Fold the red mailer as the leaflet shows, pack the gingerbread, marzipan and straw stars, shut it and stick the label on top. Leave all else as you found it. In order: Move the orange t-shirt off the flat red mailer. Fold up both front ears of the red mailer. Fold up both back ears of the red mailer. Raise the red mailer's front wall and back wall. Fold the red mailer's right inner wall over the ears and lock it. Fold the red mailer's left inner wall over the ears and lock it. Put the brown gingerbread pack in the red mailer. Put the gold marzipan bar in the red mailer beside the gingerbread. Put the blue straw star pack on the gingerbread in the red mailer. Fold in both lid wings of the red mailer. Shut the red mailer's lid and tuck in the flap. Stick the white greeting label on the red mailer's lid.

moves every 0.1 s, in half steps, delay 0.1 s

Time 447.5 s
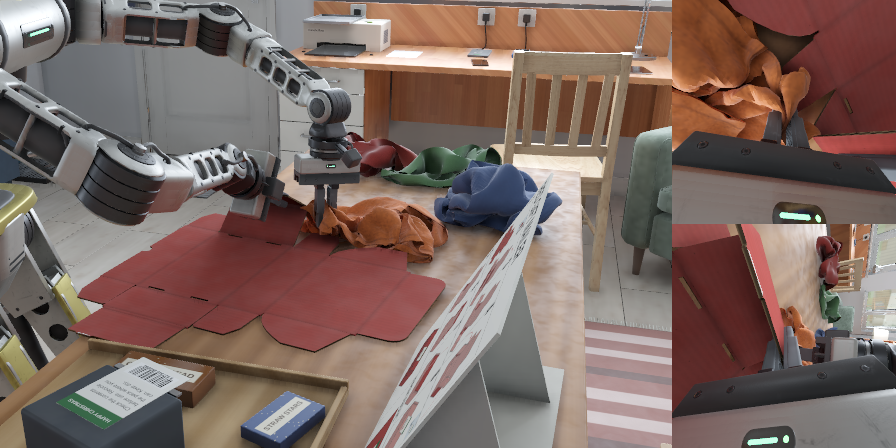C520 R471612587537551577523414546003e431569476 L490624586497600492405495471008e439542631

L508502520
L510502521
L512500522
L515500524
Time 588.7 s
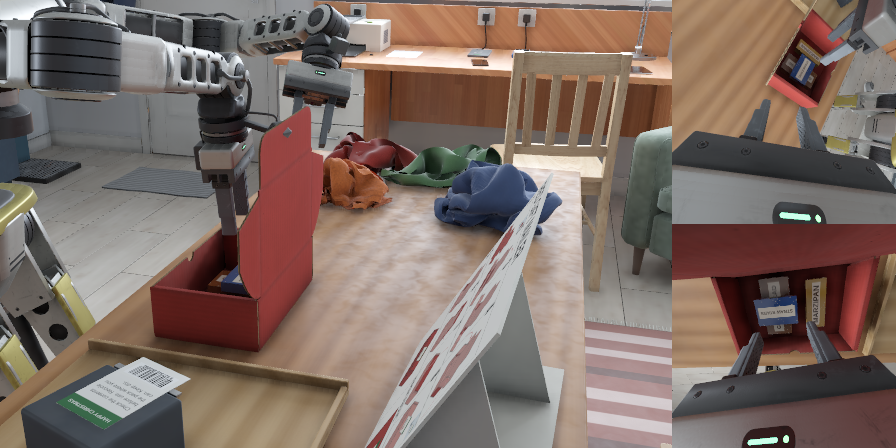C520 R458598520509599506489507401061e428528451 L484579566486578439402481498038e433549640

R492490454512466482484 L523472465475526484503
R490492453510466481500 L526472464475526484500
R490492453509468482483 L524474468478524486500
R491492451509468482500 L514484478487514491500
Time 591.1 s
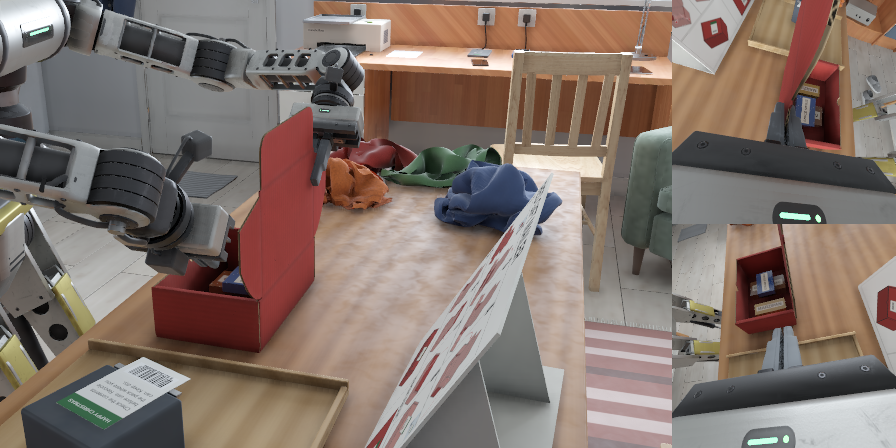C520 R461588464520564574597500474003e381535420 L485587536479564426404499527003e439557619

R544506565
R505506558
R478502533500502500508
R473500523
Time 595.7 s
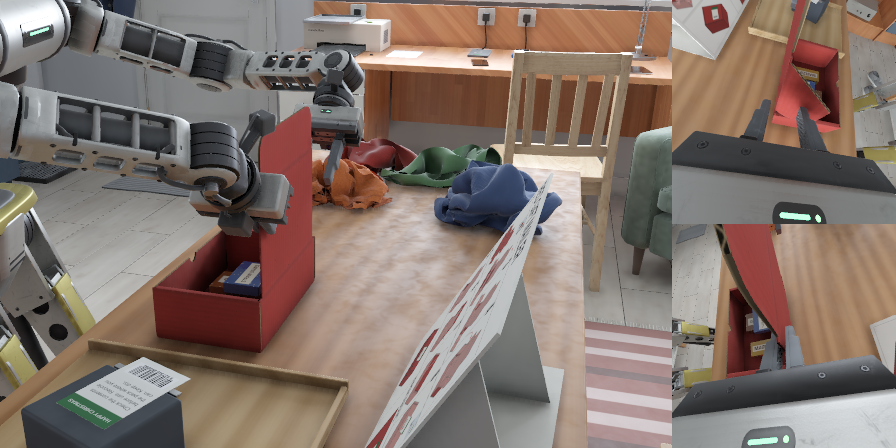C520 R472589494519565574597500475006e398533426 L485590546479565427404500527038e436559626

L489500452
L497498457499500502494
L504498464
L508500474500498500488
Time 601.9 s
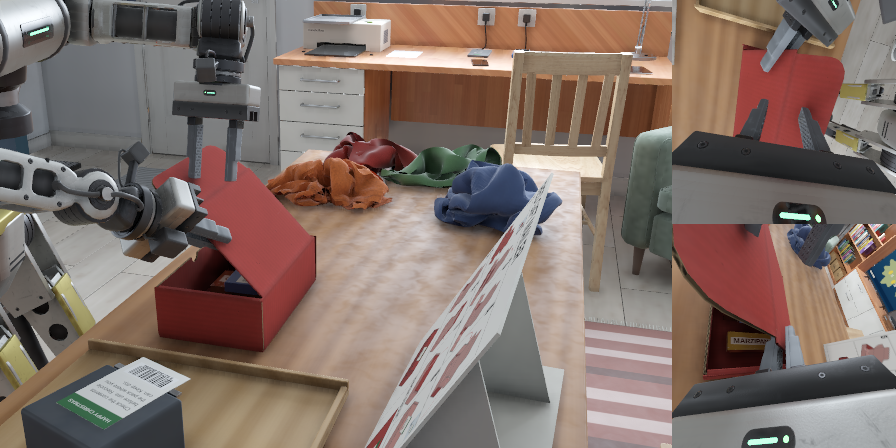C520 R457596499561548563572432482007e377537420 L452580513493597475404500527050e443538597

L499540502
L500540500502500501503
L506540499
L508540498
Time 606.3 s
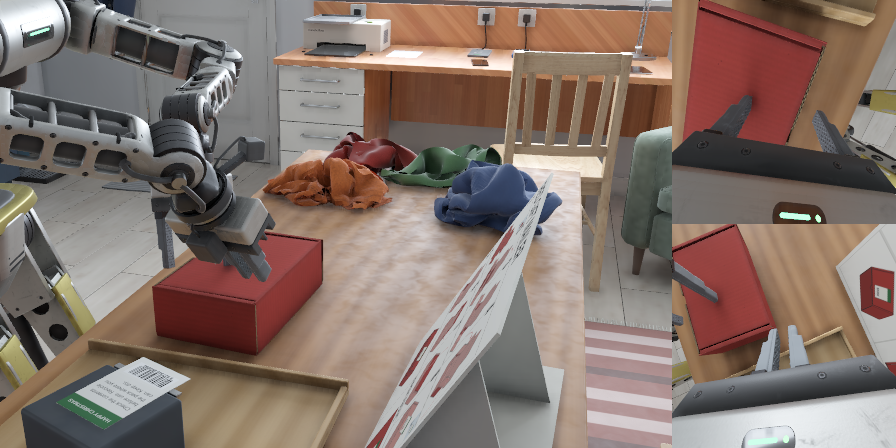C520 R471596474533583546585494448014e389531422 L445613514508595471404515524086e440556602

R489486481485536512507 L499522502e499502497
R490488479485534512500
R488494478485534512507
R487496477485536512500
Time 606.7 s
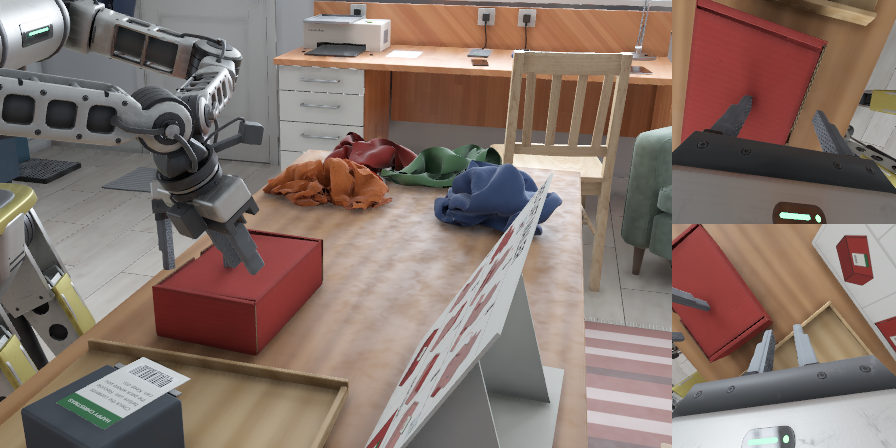C520 R468592471536589527570493429027e387527422 L445613514508595471404516523086e441555602

R488496475486536510506
R488496475486536510500e504500501
R487498477485536512507e509500501
R485500476487534513500
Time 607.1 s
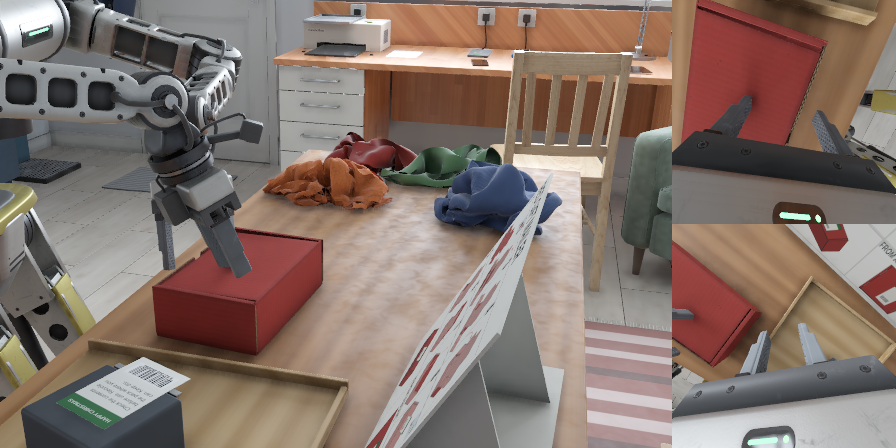C520 R465591465534594508549489414040e387527422 L445613514509595471404516523086e441555602

R488500475485534512503
R488500475485536512500 L499520502
R488502475485536512500
R486502474486534510500
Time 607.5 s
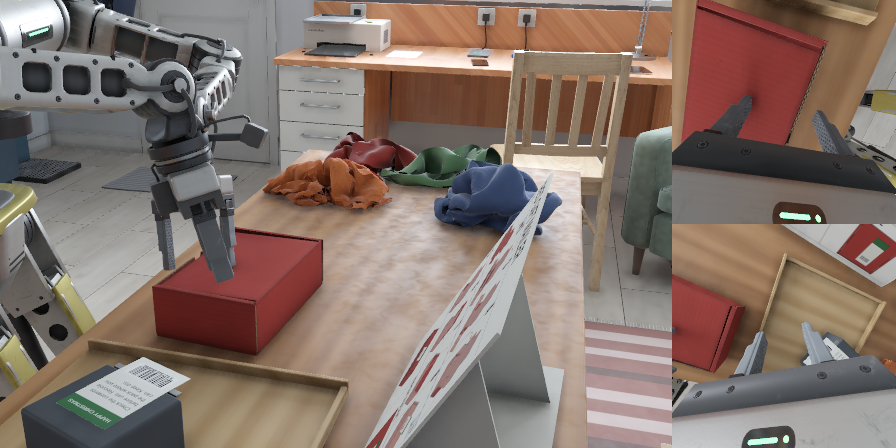C520 R462591460526596489527482405050e391525424 L445613514509595471404516523086e441555602

R486504474486534510500
R486504474485534512500
R487504477485536512500
R487502477485536512500
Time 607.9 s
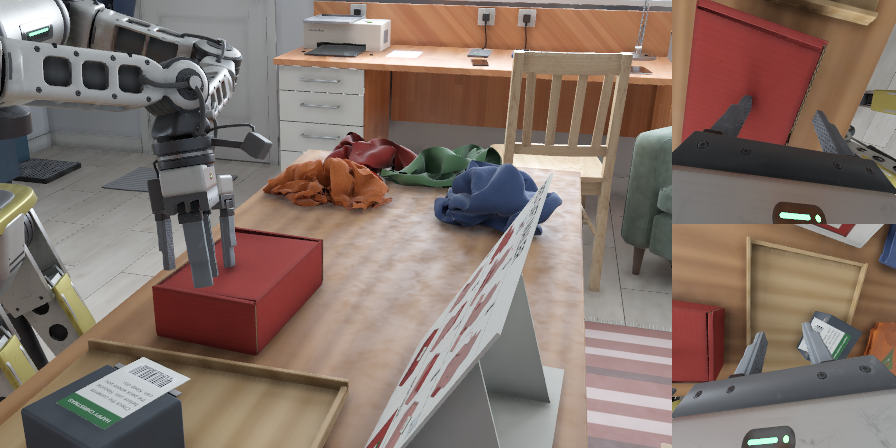C520 R458591455514596474503473404050e396524425 L445613514509595471404516523086e441555602

R488504475485534512500
R488506475485534512500e528490516
R487508477486534510500e526490515
R487508477486534510500
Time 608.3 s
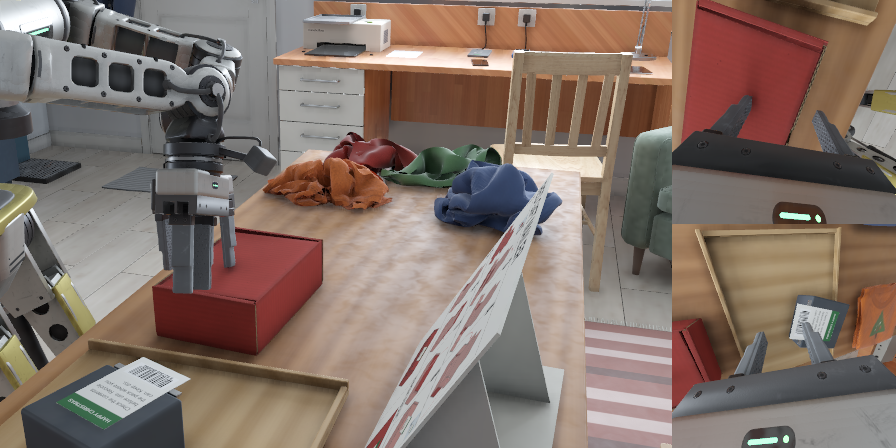C520 R455592450497592462481462409050e401522428 L445613514509595471404516523086e441555602

R488514478485536512500
R490518479485536512500
R492522483486534510500
R495526489486534510500
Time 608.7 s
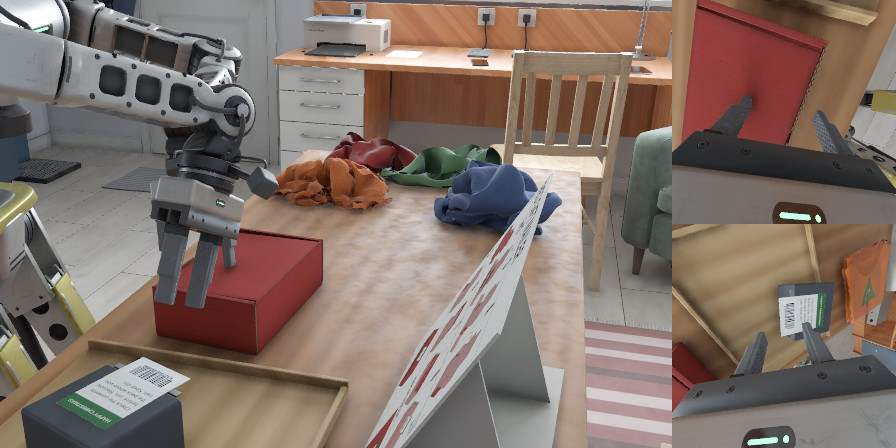C520 R452594445479587455462451422050e408522432 L445613514509595471404516523086e441555602

R501522496487526508500
R503512499494512506500
hold
hold
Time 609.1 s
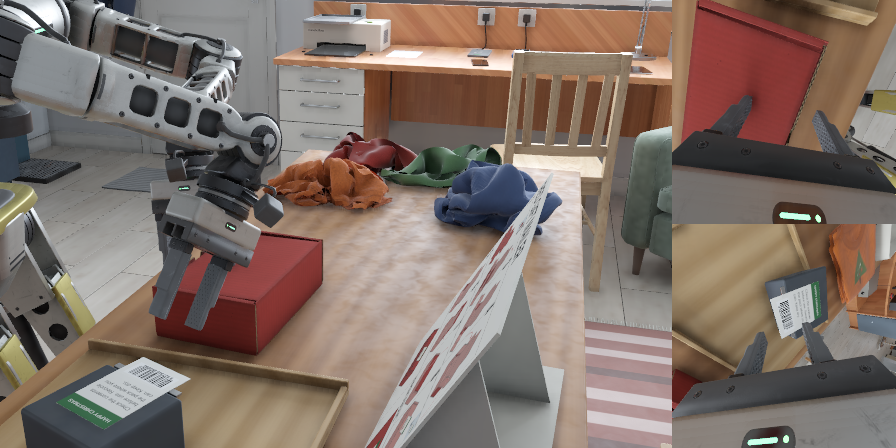C520 R452598444466582453452442434050e414524436 L445613514509595471404516523086e441555602

R503500499501500498500
hold
L498502503503500507496
L498468503
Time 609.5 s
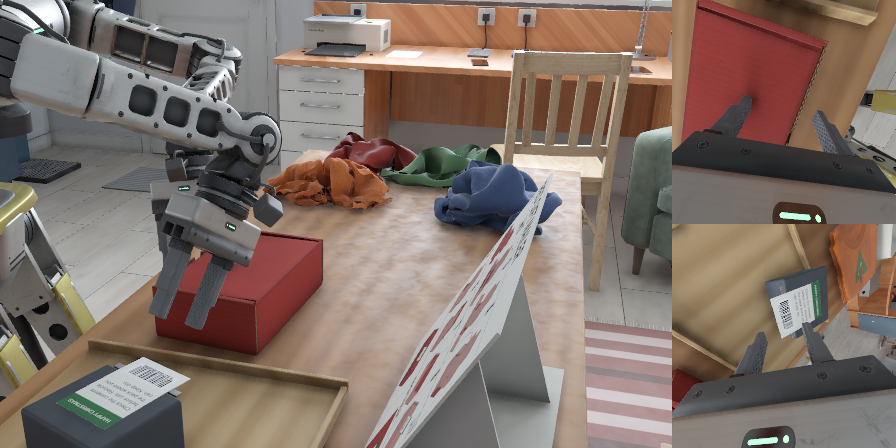C520 R452598444466582454451443434050e413524436 L445613514509595471404516523086e441555602

L497442522503500507495
L495434554501498503500
L491454583501490506495
L489478598502480508500
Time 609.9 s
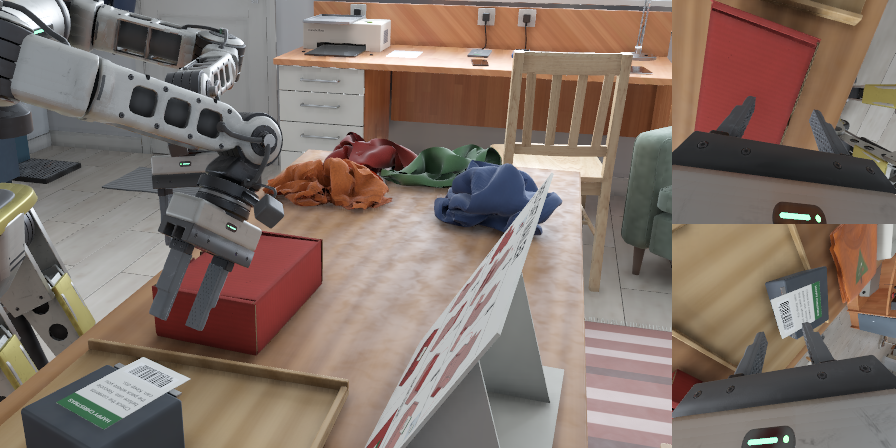C520 R452598444466582454451443434050e413524436 L445604520507596472404513523077e442550607

L489492605503472509495
L489496608503470509500
L489496608503470509495e470490597
L489498608505468511500
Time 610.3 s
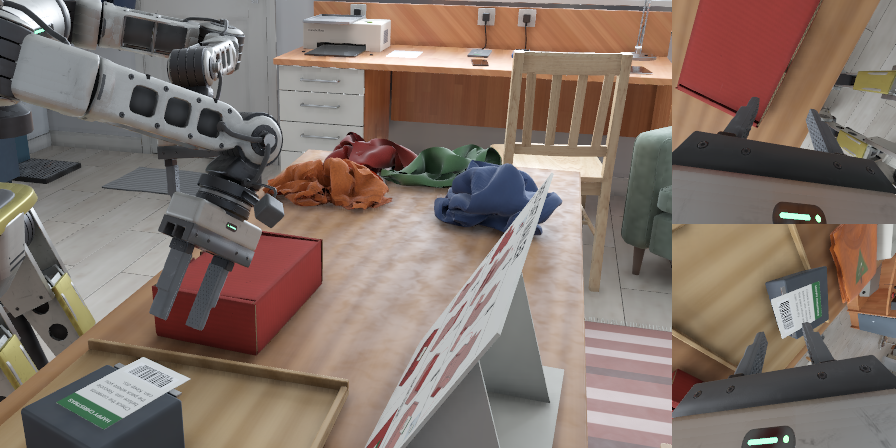C520 R452598444466582454451443434050e413524436 L442600542505597475400507506067e439549628

L489498608505468511495
L489496608503470509500
L487496607503470509495
L489496605502470511500
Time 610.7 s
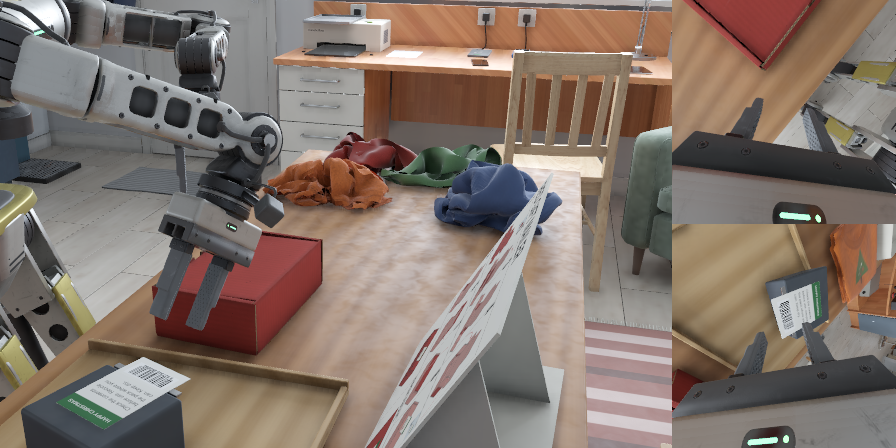C520 R452598444466582454451443434050e413525435 L440599565504597478401500483057e429547648

L489496605504470512495
L489496608505470511500
L489498608503470509495
L489496605503470509500
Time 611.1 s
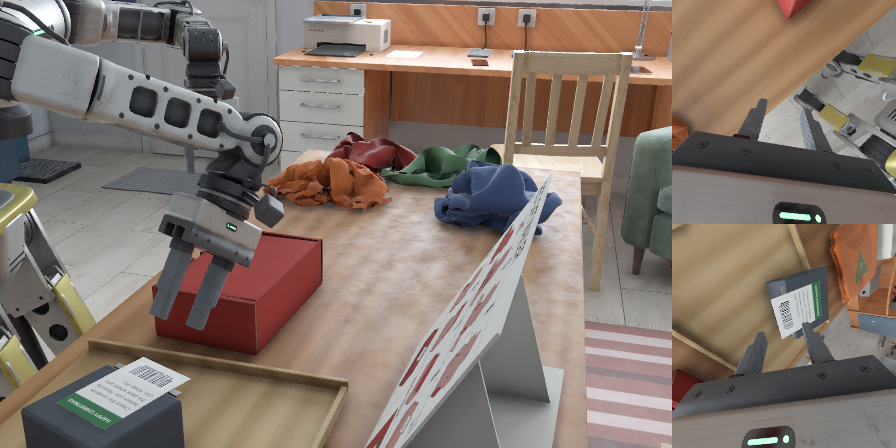C520 R452598444466582454451443434050e413525435 L437598588501598481408493461047e411544666

L489496605504474508495
L489496605504486505500
L491496602501494503496
L491498594
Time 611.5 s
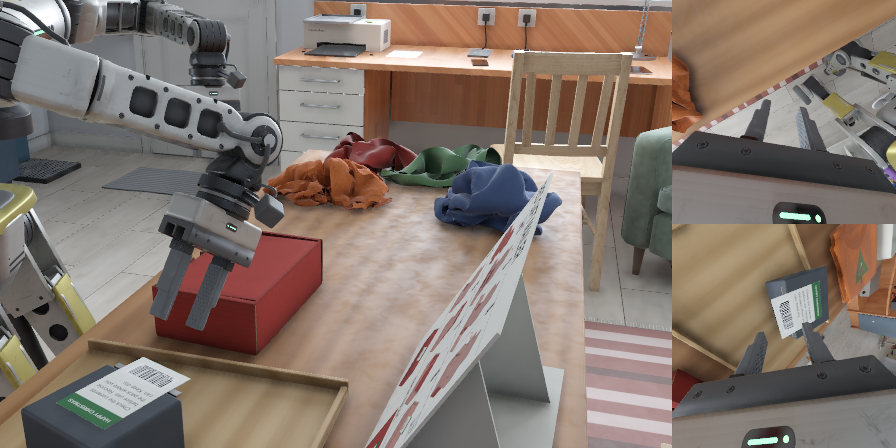C520 R452598444466582454451443434050e413525435 L435597610499598483417490445037e390538676

L491498583500500500497
L493498569
L495498547
hold
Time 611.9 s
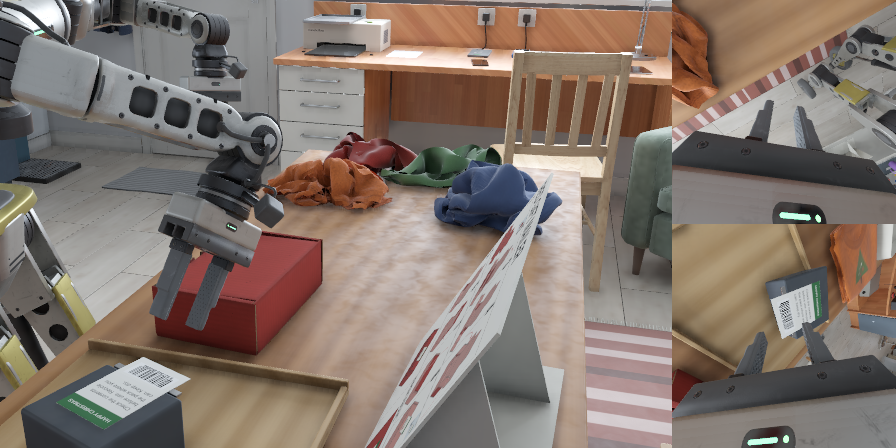C520 R452598444466582454451443434050e413525435 L433597628499598482417489445030e375534679

L501500503
hold
L500500500
B503500495
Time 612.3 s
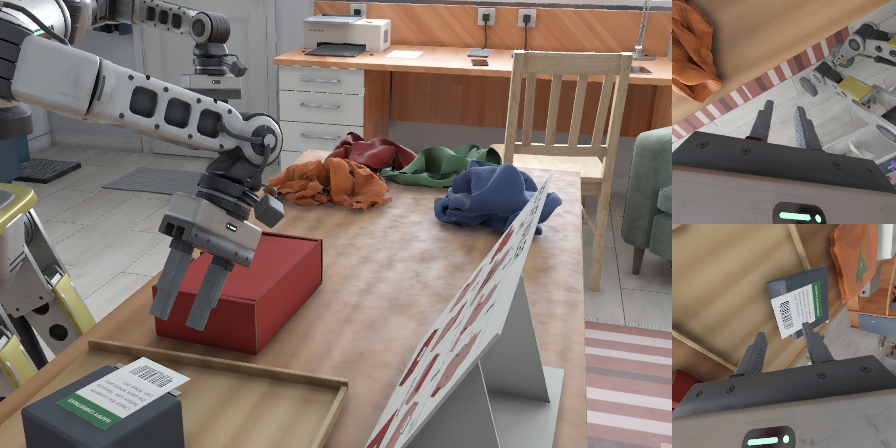C520 R452598444466582454451443434050e413525435 L433597631499598482417489445030e373533680

B509500481
R498502499 B517499466
L504500498 B520499461
B516500470
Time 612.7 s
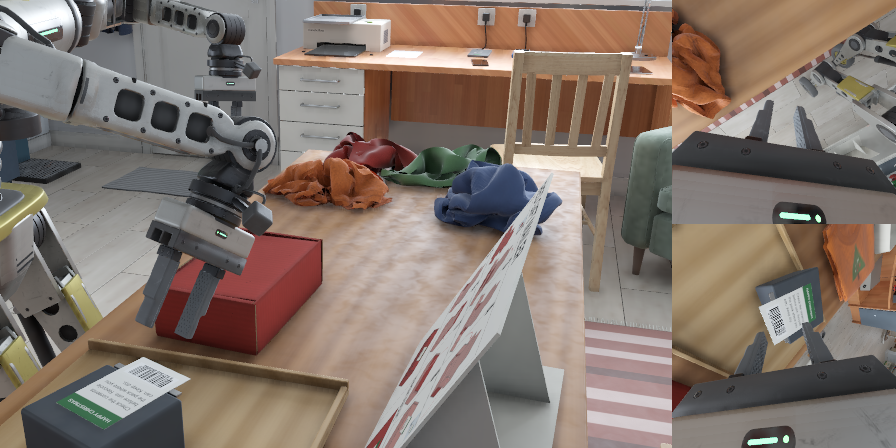C520 R449598437463582456447443437050e411525432 L443597625498598482414489451030e383533678

hold
R501496503 L496500502
L496500502
hold
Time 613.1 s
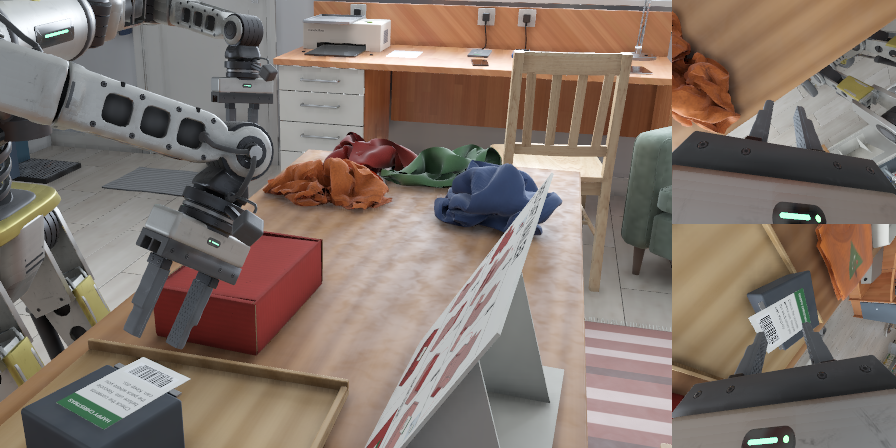C520 R448598434462582458445443439050e408525430 L448596622497598483412489454030e395533676

R500502500
hold
hold
hold
R506500516500494500500
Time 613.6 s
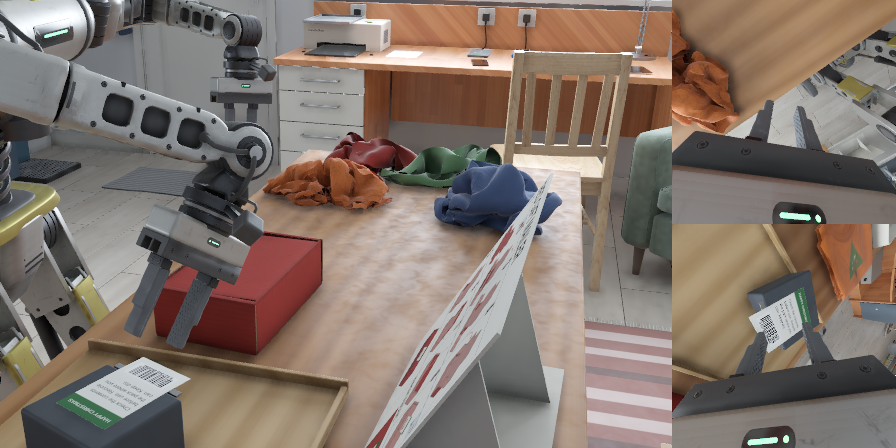C520 R448598434462582458445443439050e409525430 L448597622497598483412489454030e394533677

R511500534500490500500
R515498546500486500500
R515498546500486500500
R509500530
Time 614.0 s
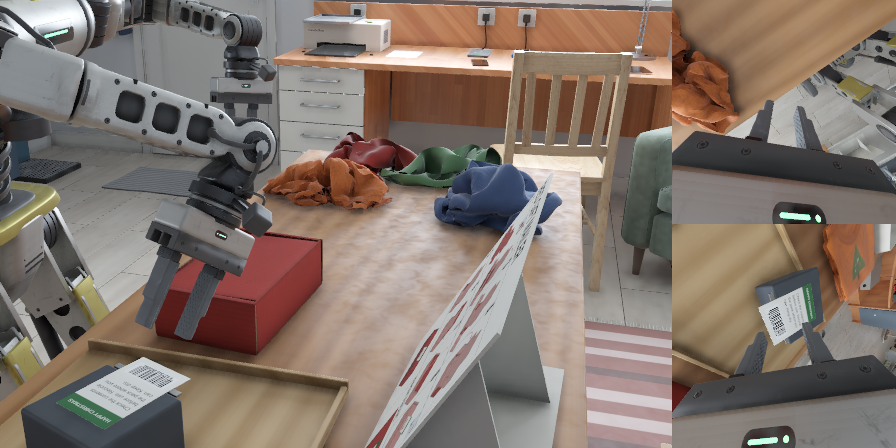C520 R450598440465582455449443436050e412525432 L448597622497598483412489454030e394533677

hold
hold
R500500500
R498506499
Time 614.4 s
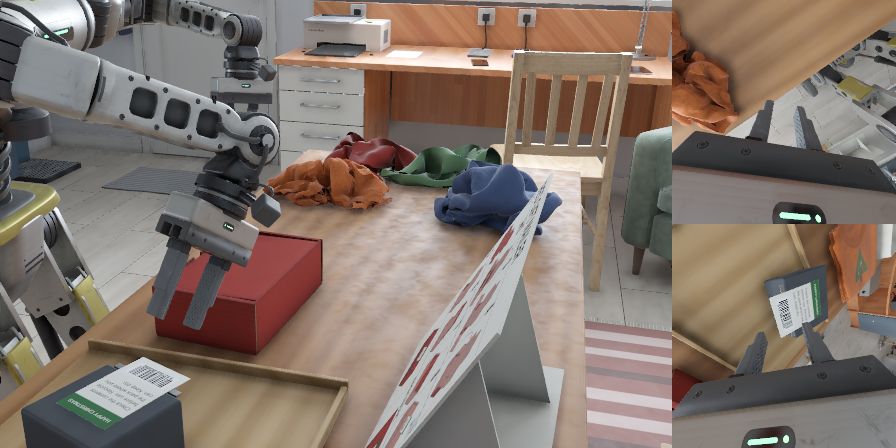C520 R451598444466582454451443434050e414525433 L448597622497598483412489454030e394533677

R487534484
R474564466500498500500
R474564464e484520487
R478548471
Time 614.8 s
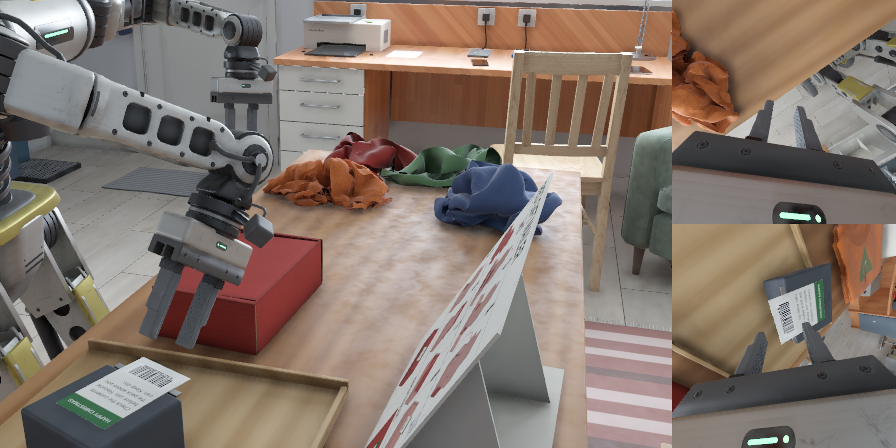C520 R448605441466582454451443434050e412528432 L448597622497598483412489454030e394533677

R484524480500500500500
R488504485
R492480487
R492462490
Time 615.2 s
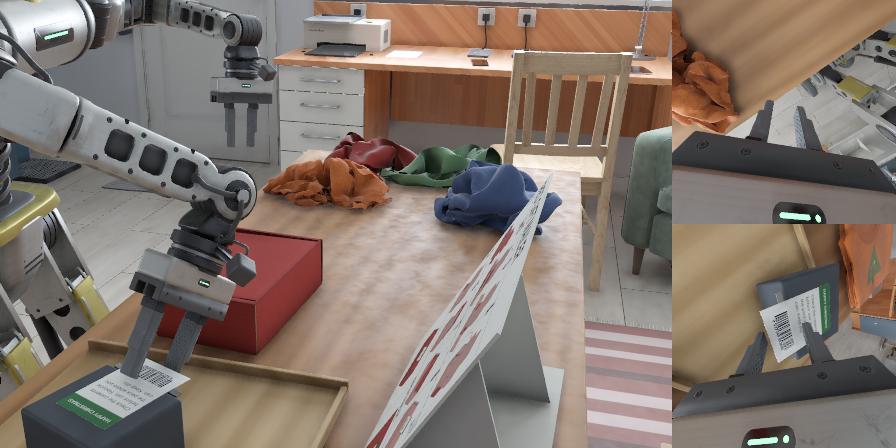C520 R445611436466582454452443434050e409529430 L448596622497598483412489454030e394534677

R490460486
R488470485
R498490496
R508508510499500502475
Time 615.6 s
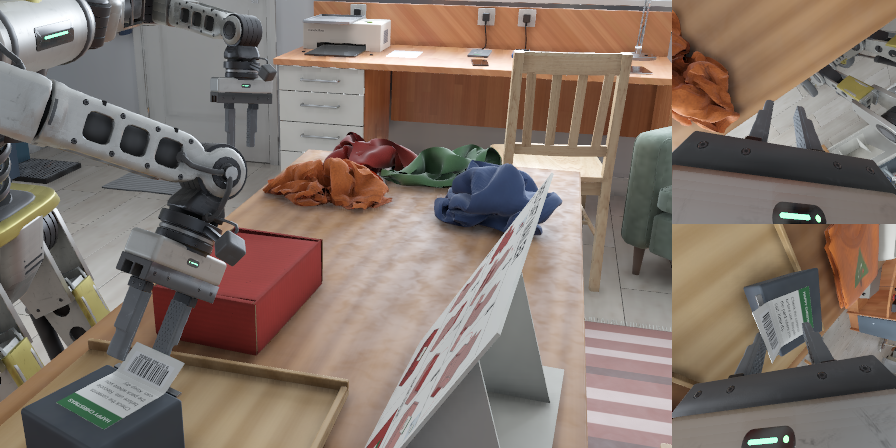C520 R443604433467582454452443434050e404527427 L448597622497598482412489454030e394534677

R514516519
R514516519
R508510513
hold
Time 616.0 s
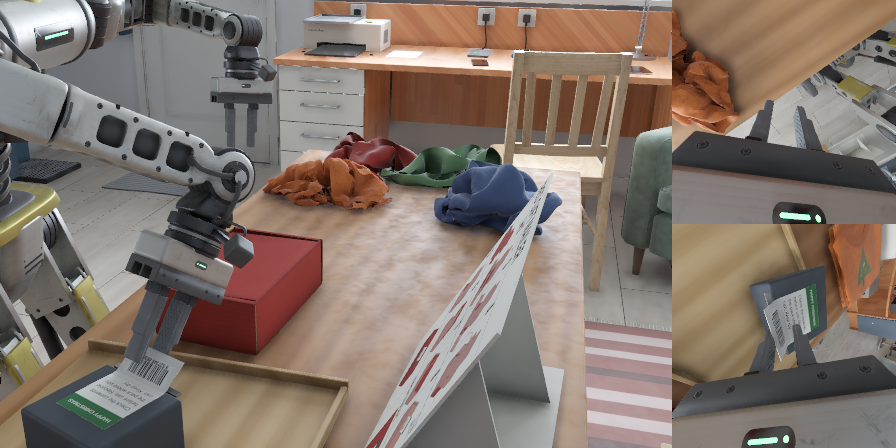C520 R445606436466582453452442434025e408528429 L448597622497598483412489454030e394534677

hold
R500500500501500498475
hold
R501500498500500500500
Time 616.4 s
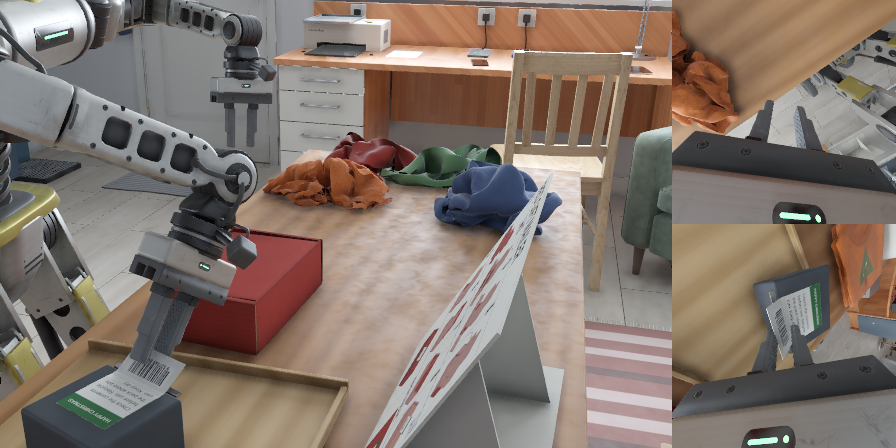C520 R445607437466582454452443434005e409528429 L448597622497598483412489454030e394534677

hold
R503502502
R499484497
R494462491
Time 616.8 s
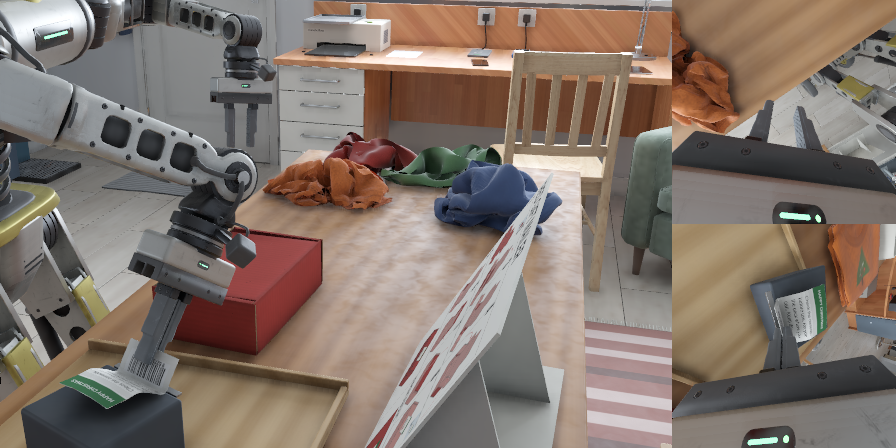C520 R445606436465581453452442434000e409528430 L448597622497598483412489454030e394534677

R487446484e469478485
R484440480e465474484
R482438476
R482438474
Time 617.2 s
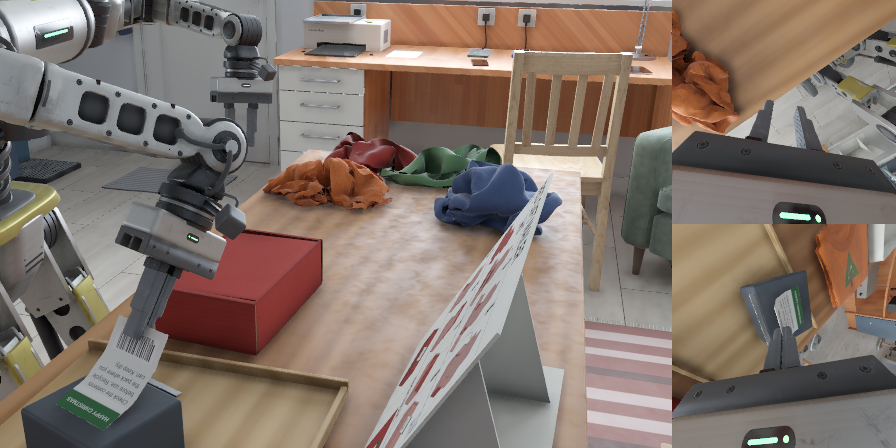C520 R443596433467582454452443434000e402524426 L448596622497598483412489454030e394533677

R482440474
R482444476
R488464485
hold
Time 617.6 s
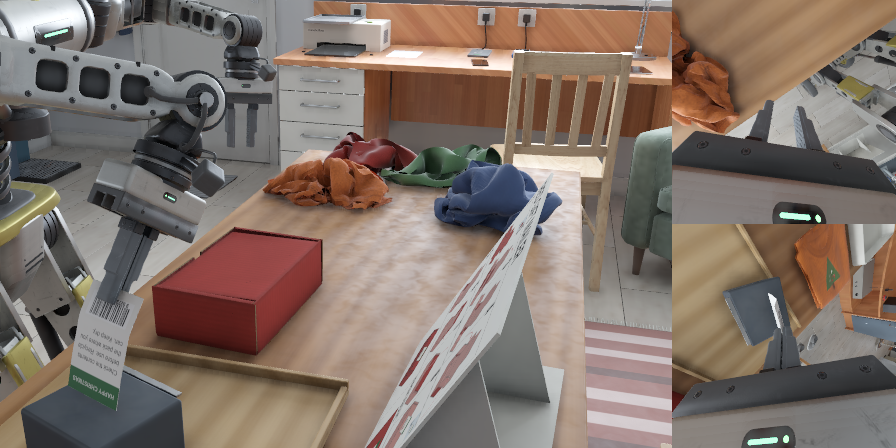C520 R439583428467582454452443433000e393521423 L448597622497598483412489454030e394533677

hold
hold
R509494527500492500500 L507500478496506499500
R515490553500482500500 L514500457488514500500
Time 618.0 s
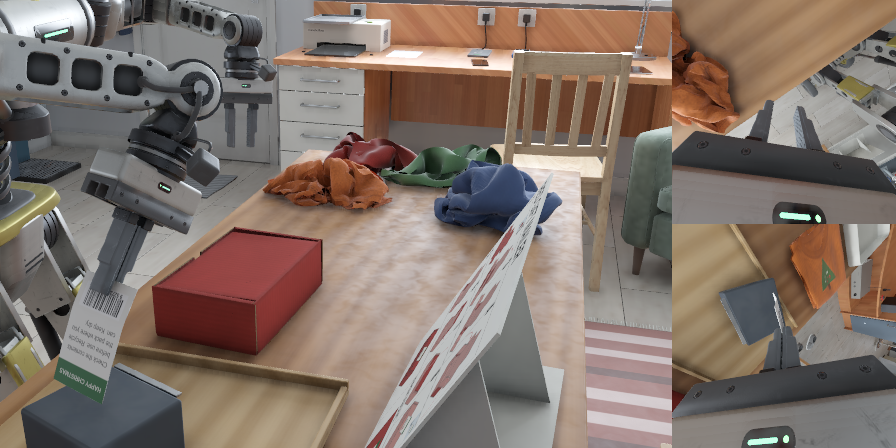C520 R438581427466582454452443434000e393521423 L448597622497598483412489454030e394533677

R518492560500472500500e531484515 L518502447487518498500
R517498554500466500500e526482515 L516502446487518498500
R515498550500462500500 L515500445487516498500
R515500550500462500500 L518500447488516500497
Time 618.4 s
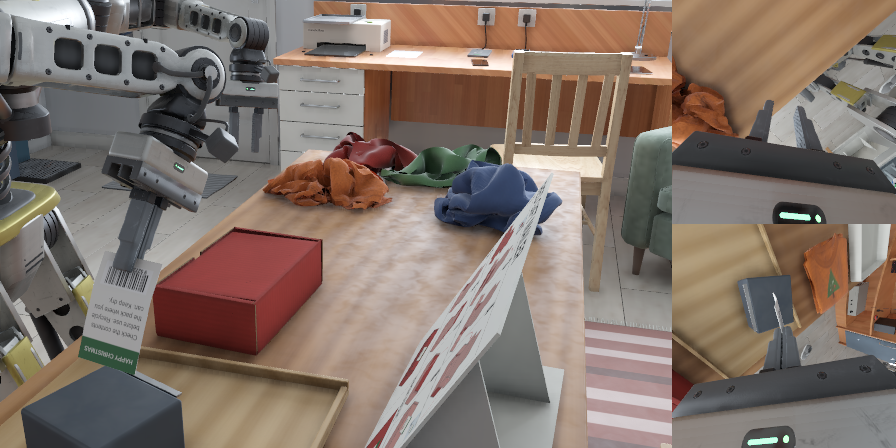C520 R442580439476582448465443426000e398518426 L451597612495597474407486465030e402536675

R515500550500464500500 L518500447488516500500
R515500550500464500500 L516500446487518498495
R515500550502462501500 L517502449487516498500
R515500550502462501500 L517502449487516498495
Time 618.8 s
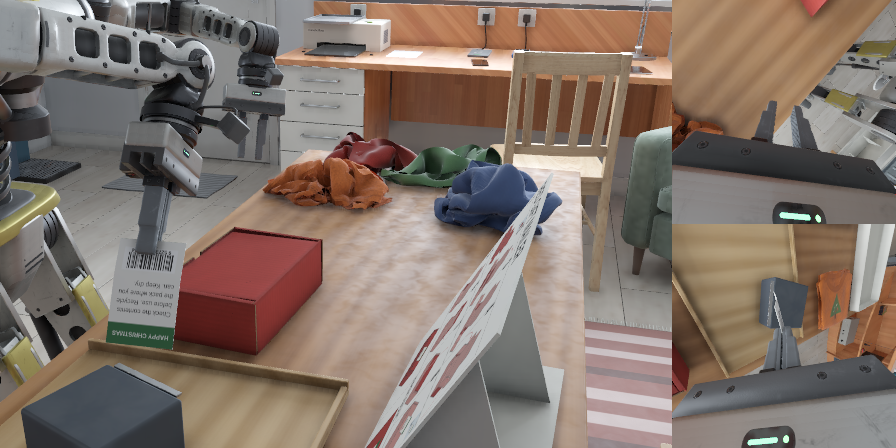C520 R445580449491582443487442420000e403516429 L455597600492594467404484478022e411539672

R516502549500464500500 L518500447487516498500
R516502549500464500500e524486518 L516500446487516498496
R515500550500462500500e523484520 L516500446487516498500
R516498551501462498500 L517500449487518498496
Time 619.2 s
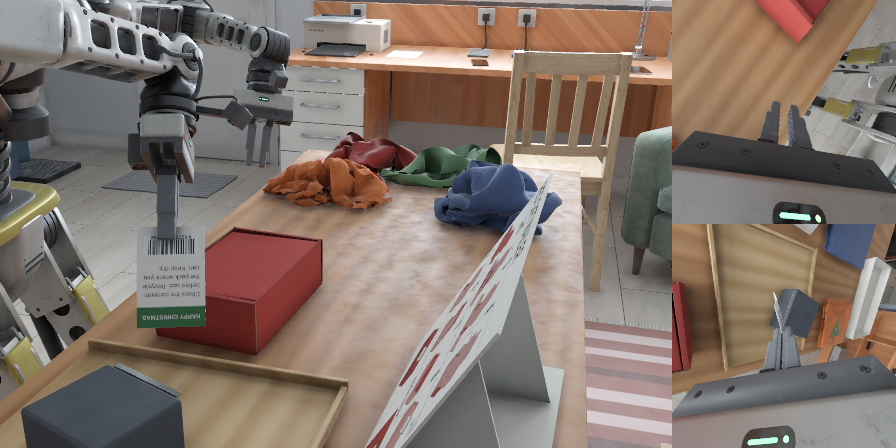C520 R448580460507582443510442419000e409514432 L459597589488590459402484492013e419543667

R515500550502464501500 L517500449487518498500
R515500550502464501500 L516500446486516500500e540510469
R515500550500464500500 L518502447488516500500
R515500550500462500500 L518500447487516498493
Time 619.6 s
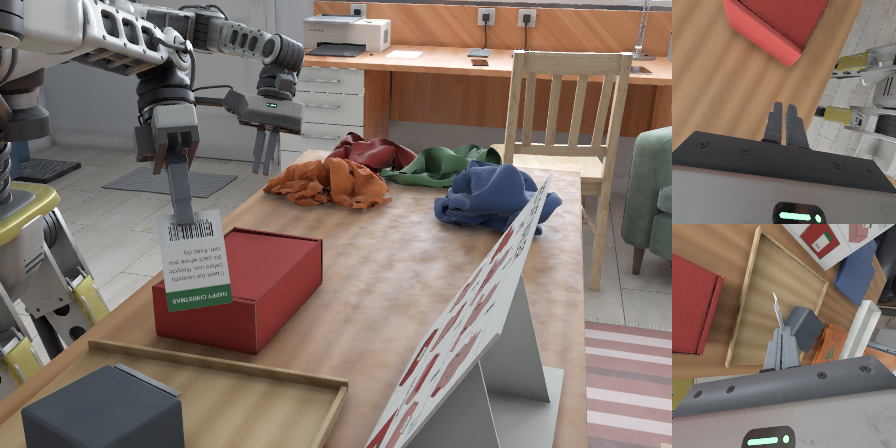C520 R451580471522582447532443425000e414512436 L462597578483586452401484506007e427546661

R516500549500462500500 L515500448487516498500
R516500549500462500500 L515500448487516498500
R515500550501464498500 L518500447487516498500
R515502550503464499500e514492519 L518500447487516498500
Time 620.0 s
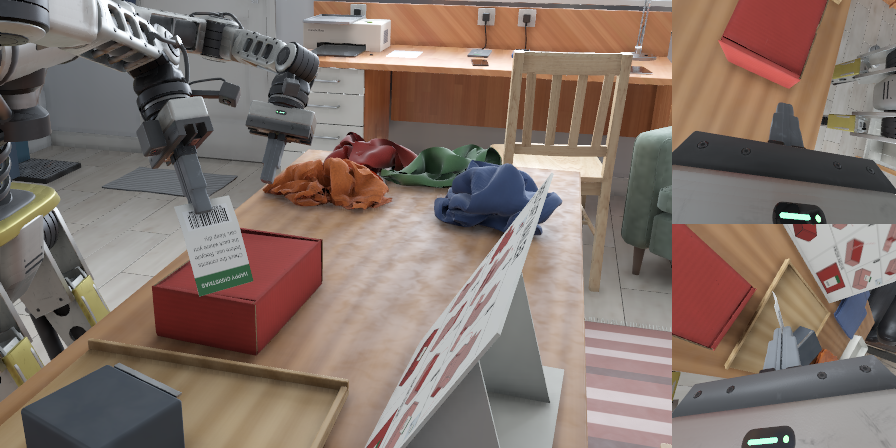C520 R454579482536582455552442437000e418511440 L466597566477581446403486520000e435550653

R515500550502462501500 L517502449487516498500
R518500550500462500500 L515502448487516498500
R516500551500464500500 L516500446488516500500
R515502550500464500500 L518500447488516500500
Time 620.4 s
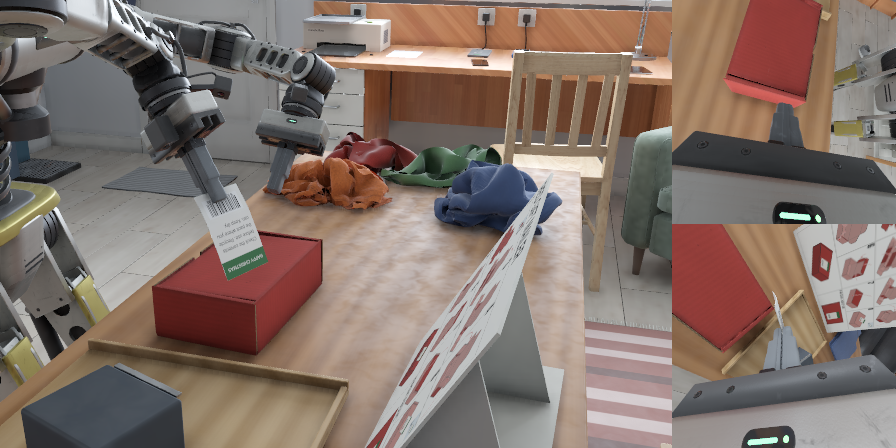C520 R458580493547582467567443453000e421510444 L470597555471576442406489533000e441554644

R515504553500468500500 L518500447487516498500
R518508557500472500500 L518502447487516498500
R519520555500484500500e534508539 L517500449487516498500
R514532548e538514544 L515500448487516498500
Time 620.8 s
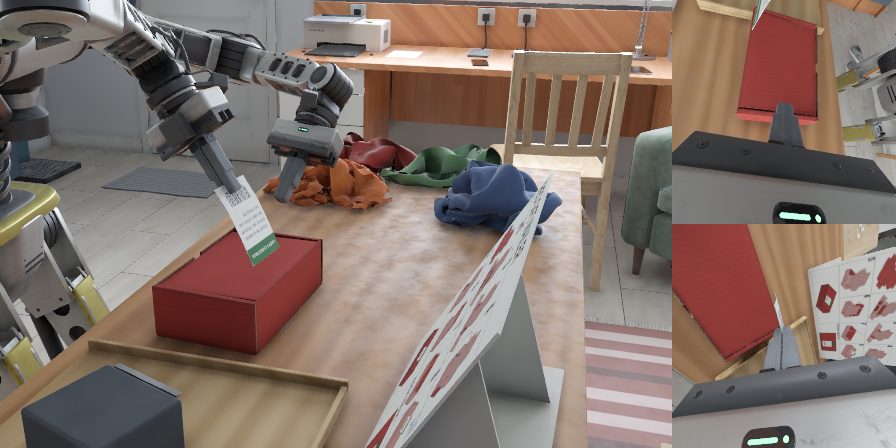C520 R461581504553582478576443471000e425510449 L473597544464571439411493545000e447557632

R508538532e530518534 L518502447487516498500
R503536514e518518517 L517502449489516498500
R501532503e510516507 L509500468494510498500
R498524499501500498500
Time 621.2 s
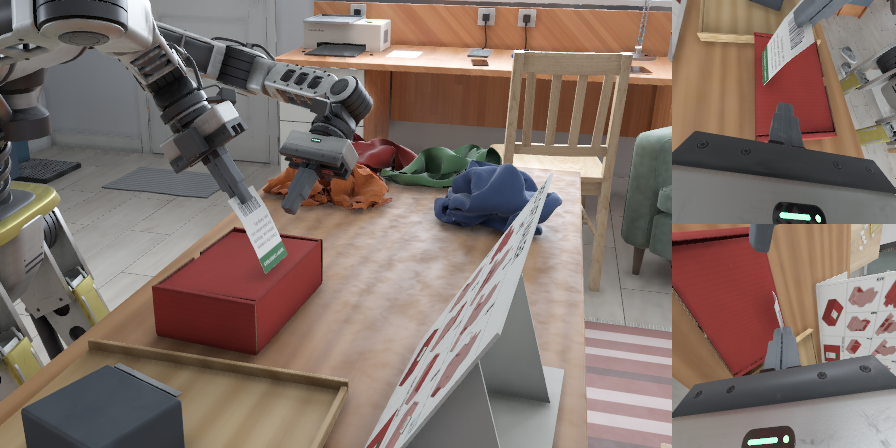C520 R463588512554582480577443472000e432514457 L477598533457565438417499556000e451559619

R487520506499500494500
R475522510498500489500 L499502497
R469526511496498488500 L493506478
R472528510494500487500 L484514456
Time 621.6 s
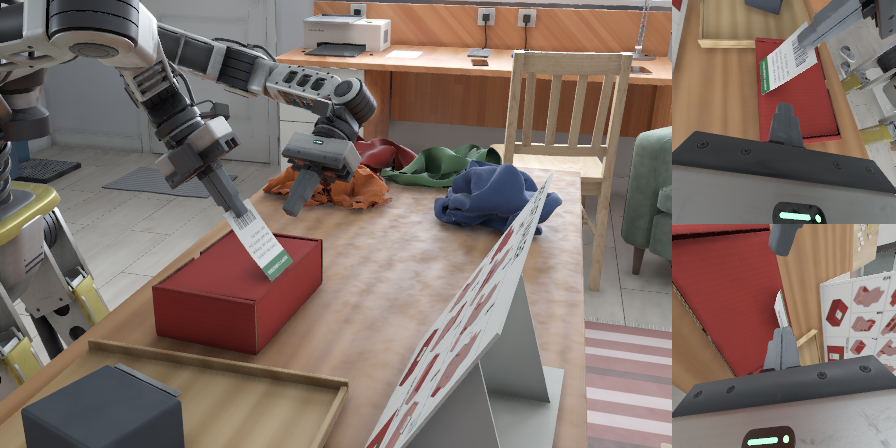C520 R461593513557579479575439473000e434517459 L477598531456565438418500557000e451559617

R475532510494500487500 L478524442e503508463
R477534509494500487500 L477532437e501510458
R480536506496500488500 L479534441e498514456
R482536505496500488500 L481534452e495518461
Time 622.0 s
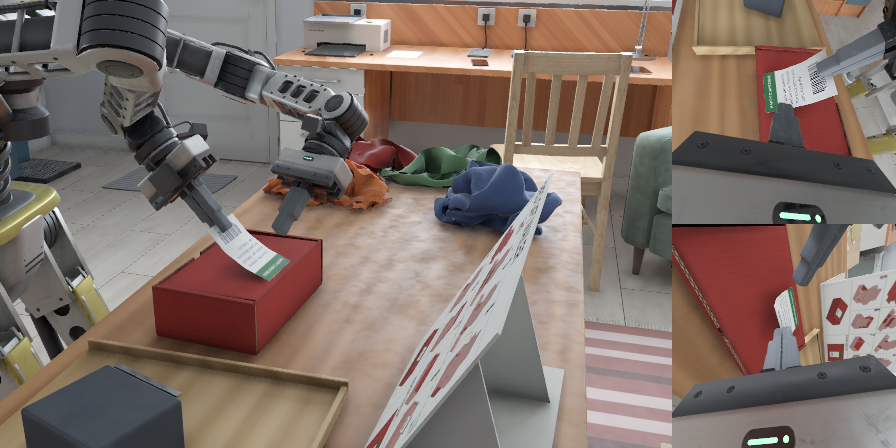C520 R455600515565573476568431475000e439524468 L473602520456565438418500558000e452561609

R487538506494500487500 L491530473e495512475
R489538505494500487500 L498526492
R496524502 L500522500
R497508501499500497514 L500520500
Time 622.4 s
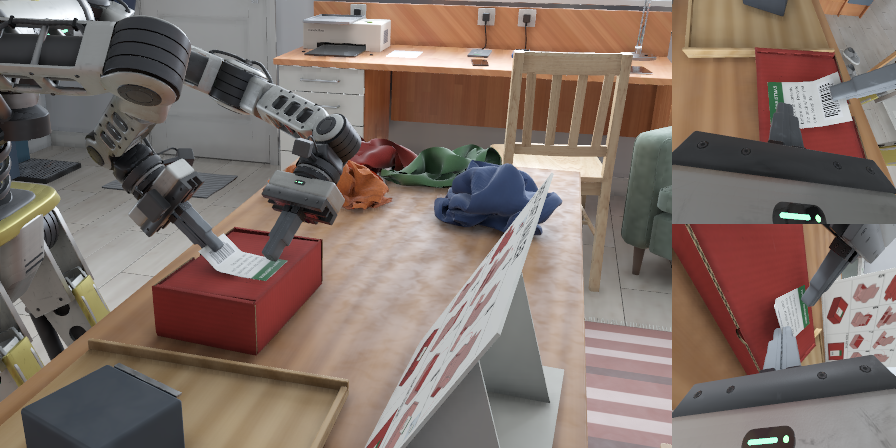C520 R452608516571565474561424478000e442534476 L471609513456565438418500557000e451564603

R504496498 L499516502
R504490498 L499516504
R478482507
R452480519e506510530
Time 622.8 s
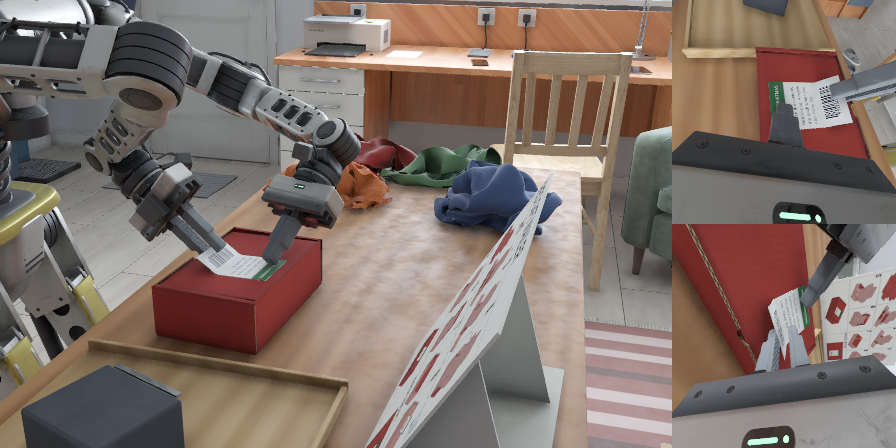C520 R452608516572564474560423478014e442534477 L471610513456564437418500557000e450565603

R461486515
hold
hold
hold
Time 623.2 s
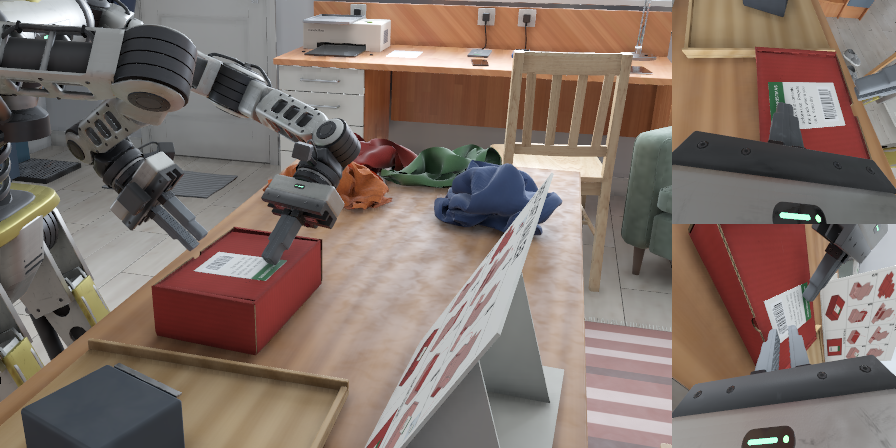C520 R445605518572564474560423478014e443535481 L471610513456563436418500557000e450565603

hold
hold
R527492477500500500486
R557486456
R570488455
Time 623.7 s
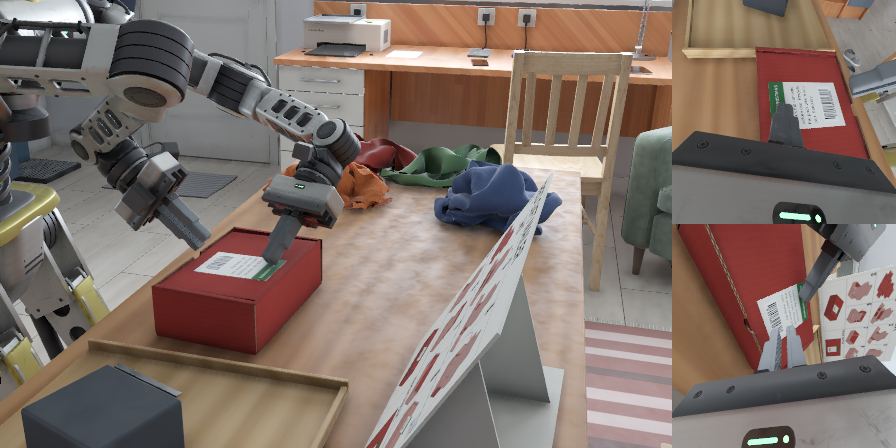C520 R449604515572564474560423478000e443534478 L471610513456563436418500557000e450565603

R568496466e483460453
R560508475
R548518481
R529526488e495524482
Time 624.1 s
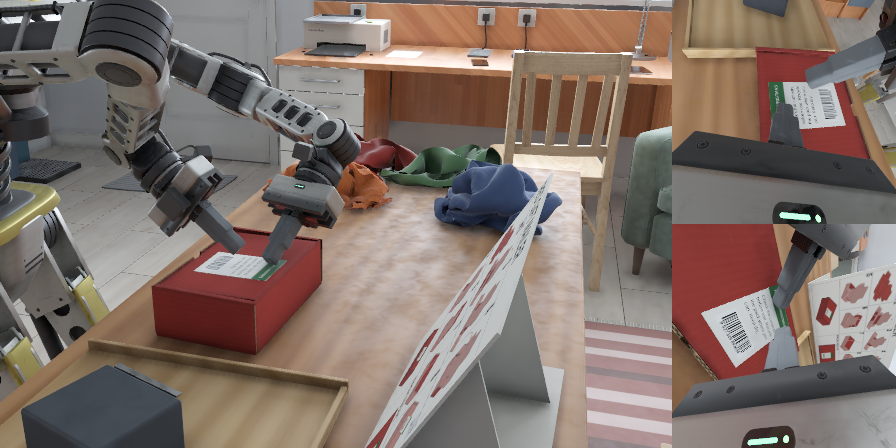C520 R462604508572564474560423478000e439526467 L471610513456563436418500557000e450565603

R515530495e497538483
R507528497e498534489
R499522502
R475514510
